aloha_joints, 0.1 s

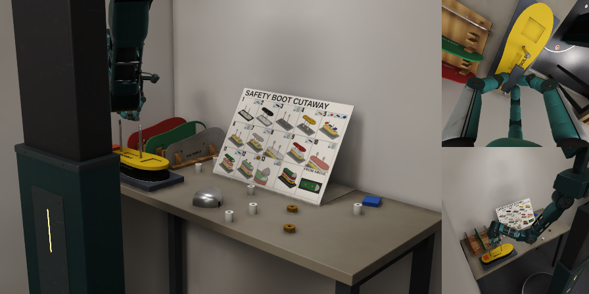R joints -60 25 98 -36 -101 -130, 358 354 259, 0 0 -100, -100 8 0, 16, tips 0 -23 154, 11 6 150, -11 6 150. Torso joints 776. Base. Camera -824 -1047 662, 73 63 -27, 65 -76 0
[-1.045, 0.439, 1.711, -0.633, -1.761, -2.261, 0.10, 0.000, -0.023, 0.154, 0.011, 0.006, 0.150, -0.011, 0.006, 0.150, 0.776, 0.000, 0.000, 0.000]

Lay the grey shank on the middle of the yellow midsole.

[-1.053, 0.400, 1.638, -0.620, -1.669, -2.198, 0.00, 0.000, -0.006, 0.146, 0.005, -0.001, 0.146, -0.006, -0.001, 0.146, 0.776, 0.000, 0.000, 0.000]
